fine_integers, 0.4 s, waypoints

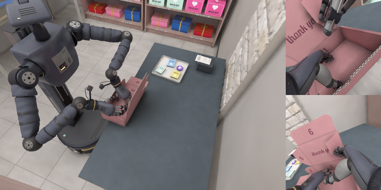R 505 -72 151, 29 81 -50, 94 -34 0, 89, tips 15 -6 124, 22 97 126, 4 99 125, -13 99 122, -28 99 105. L 479 8 17, 0 -10 -99, -95 30 -3, 80, tips 15 2 124, 21 -93 126, 4 -94 125, -12 -95 121, -28 -96 107. Base. Camera 834 -561 987, -21 57 -80, 93 36 1
50537,-7183,15075,-18937,-13318,-10905,8888,1504,-592,12428,2172,9651,12558,371,9940,12527,-1280,9926,12165,-2761,9929,10502,47875,762,1724,18137,-24825,1267,8008,1451,173,12380,2074,-9267,12592,389,-9404,12495,-1228,-9474,12134,-2771,-9611,10655,0,0,0

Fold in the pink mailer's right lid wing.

51047,-7098,14997,-18970,-13305,-10910,9011,1497,-603,12424,2154,10063,12576,375,9898,12524,-1276,9942,12163,-2756,10007,10442,47756,869,658,18159,-24672,1281,7751,1529,-61,12418,2072,-9286,12590,450,-9305,12583,-1232,-9458,12135,-2764,-9620,10694,-73,-1,-8
